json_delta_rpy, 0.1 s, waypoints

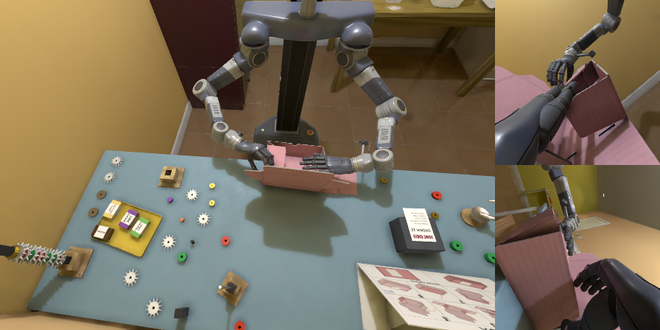R 576 -128 834, 69 45 -56, -12 84 52, 53, tips 15 13 124, 21 80 125, 4 81 125, -12 82 122, -27 84 109. L 550 106 784, 9 -48 -87, 6 88 -47, 29, tips 55 -104 74, 27 -144 97, 4 -154 102, -18 -144 97, -40 -122 85. Base. Camera 1014 -102 1641, -48 -10 -87, -11 99 -6

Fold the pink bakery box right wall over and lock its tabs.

{"right": {"position": {"x": 0.9, "y": -2.7, "z": -8.2}, "rotation": {"roll": -1.6, "pitch": 0.4, "yaw": 0.0}, "grip": 0.38, "thumb": {"thumb_x": 0.4, "thumb_y": -0.2, "thumb_z": -0.5}, "index": {"index_x": 1.2, "index_y": -20.6, "index_z": -3.1}, "middle": {"middle_x": 0.0, "middle_y": 0.4, "middle_z": 0.0}, "ring": {"ring_x": 0.0, "ring_y": 0.3, "ring_z": 0.0}, "little": {"little_x": -0.1, "little_y": 0.7, "little_z": -0.1}}, "left": {"position": {"x": 14.5, "y": -8.9, "z": -12.2}, "rotation": {"roll": 0.3, "pitch": 0.8, "yaw": -0.1}, "grip": 0.31, "thumb": {"thumb_x": 0.7, "thumb_y": 0.4, "thumb_z": 0.2}, "index": {"index_x": 0.7, "index_y": 0.1, "index_z": -0.2}, "ring": {"ring_x": 0.7, "ring_y": 0.2, "ring_z": 0.6}, "little": {"little_x": -0.4, "little_y": -0.1, "little_z": -0.9}}, "base": {"forward": 0.1, "left": 0.0, "turn_left": 0.0}}
